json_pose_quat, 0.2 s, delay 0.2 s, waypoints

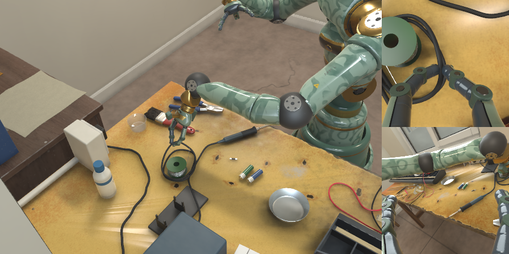R 346 -86 240, 7 99 -7, 92 -9 -37, 83, tips 0 -50 96, 0 49 97. L 569 174 48, 48 29 -83, 52 -86 1, 1, tips 0 2 98, 0 -10 98. Camera 545 890 792, -3 -72 -70, -99 11 -7
{"right": {"position": [0.346, -0.086, 0.240], "rotation": [0.551, -0.620, -0.388, -0.402], "gripper": 0.083, "thumb": [0.000, -0.050, 0.096], "index": [0.000, 0.049, 0.097]}, "left": {"position": [0.569, 0.174, 0.048], "rotation": [0.076, -0.921, -0.257, -0.284], "gripper": 0.001, "thumb": [0.000, 0.002, 0.098], "index": [0.000, -0.010, 0.098]}}

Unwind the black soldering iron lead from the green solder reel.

{"right": {"position": [0.347, -0.086, 0.240], "rotation": [0.550, -0.620, -0.388, -0.402]}, "left": {"position": [0.556, 0.186, 0.070], "rotation": [0.075, -0.920, -0.260, -0.285], "gripper": 0.000, "thumb": [0.000, -0.029, 0.067], "index": [0.000, 0.030, 0.055]}}
